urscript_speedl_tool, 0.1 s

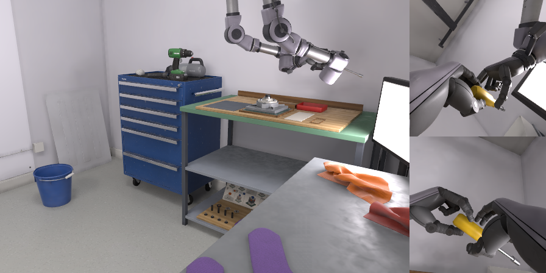R 636 104 1618, 31 35 88, 43 -88 20, 53, tips 15 13 124, 24 80 125, 5 80 125, -11 40 66, -27 38 59. L 608 94 1636, 84 32 -43, -12 89 43, 20, tips 15 -29 124, 22 -64 125, 5 -63 125, -12 -43 55, -28 -40 51. Base. Camera 1243, 0 29 96, 100 -1 0

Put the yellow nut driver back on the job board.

speedl(in_tool([0.000, 0.000, 0.000, 0.00, 0.00, 0.00]), a=5) # right
rq_move(115) # right
set_thumb([0.000, 0.000, 0.000]) # right
set_index([0.000, 0.000, 0.000]) # right
set_middle([0.000, 0.000, 0.000]) # right
set_ring([0.000, 0.000, 0.000]) # right
set_little([0.000, 0.000, 0.000]) # right
speedl(in_tool([0.000, 0.000, 0.000, 0.00, 0.00, 0.00]), a=5) # left
rq_move(240) # left
set_thumb([0.000, 0.000, 0.000]) # left
set_index([0.000, 0.000, 0.000]) # left
set_middle([0.000, 0.000, 0.000]) # left
set_ring([0.000, 0.000, 0.000]) # left
set_little([0.000, 0.000, 0.000]) # left
set_base([-0.009, -0.009, 0.00])
